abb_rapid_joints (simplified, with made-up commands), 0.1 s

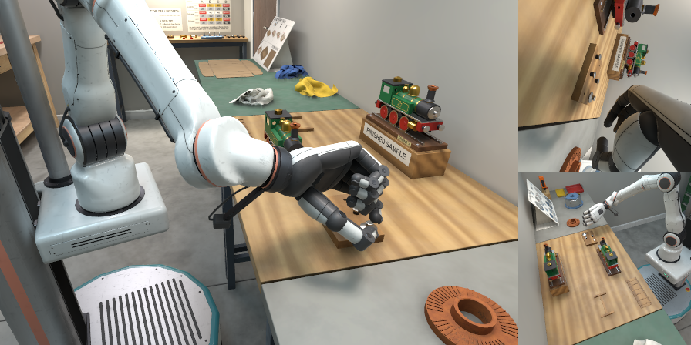R joints 72 15 111 69 63 154, 446 -543 931, 54 -68 -50, 79 61 2, 11, tips 24 44 155, 25 90 156, 9 62 105, -14 57 94, -30 55 85. Torso joints 367. Base. Camera 89 -829 1260, 39 79 -48, 90 -44 1
MoveAbsJ [72.1,14.6,111.4,69.1,63.5,153.9], v10, fine, tool0;
g_MoveTo 11.1;
Set_thumb [24.2,43.6,154.9];
Set_index [24.7,90.0,156.4];
Set_middle [9.1,62.1,104.9];
Set_ring [-13.6,57.2,93.6];
Set_little [-29.9,55.3,84.5];
Set_torso [367.0];
Set_base [0.0,0.0,0.0];

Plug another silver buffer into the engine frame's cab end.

Set_thumb [24.3,43.7,154.9];
Set_index [24.9,90.0,156.2];
Set_middle [9.1,62.2,105.2];
Set_ring [-13.7,56.9,93.0];
Set_little [-29.5,55.4,84.5];
Set_base [0.5,1.9,0.0];
